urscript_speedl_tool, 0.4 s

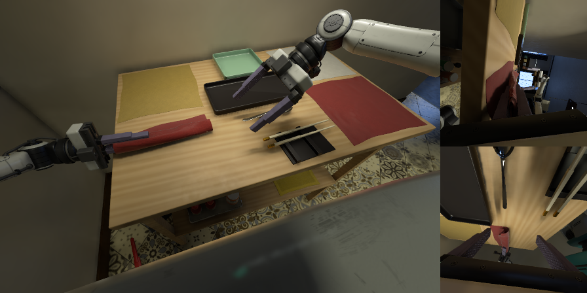R 75 339 372, -68 71 -20, 29 1 -96, 126. L -220 393 310, 95 10 30, 0 -95 31, 14. Base. Head -17 54. Camera 423, 0 81 58, 100 0 0

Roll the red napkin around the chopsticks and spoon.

speedl(in_tool([0.000, 0.000, 0.000, 0.00, 0.00, 0.00]), a=5) # right
rq_move(3) # right
speedl(in_tool([0.004, 0.000, -0.001, -0.01, 0.00, -0.32]), a=5) # left
rq_move(236) # left
set_base([0.000, 0.000, 0.000])
set_head([0.00, 0.00])
